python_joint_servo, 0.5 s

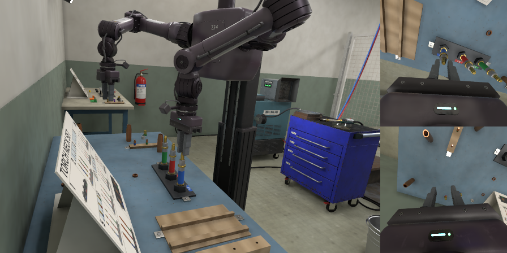R joints 113 57 -122 109 -74 7 129, 448 -285 247, 0 0 -100, -19 98 0, 36. L joints 100 48 -126 118 -61 -8 -24, 385 202 150, 1 0 -100, 0 -100 0, 20. Torso joints 828. Base. Camera 863 810 434, -61 -75 -25, -78 62 8
right.servo_j([1.965, 1.001, -2.127, 1.910, -1.297, 0.122, 2.247])
right.gripper.move(0.036)
left.servo_j([1.737, 0.831, -2.193, 2.055, -1.066, -0.132, -0.419])
left.gripper.move(0.020)
torso.move(0.828)
base.move(0.000, 0.000, 0.000)

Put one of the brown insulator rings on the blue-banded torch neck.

left.servo_j([1.810, 0.863, -2.150, 2.112, -1.143, -0.074, -0.385])
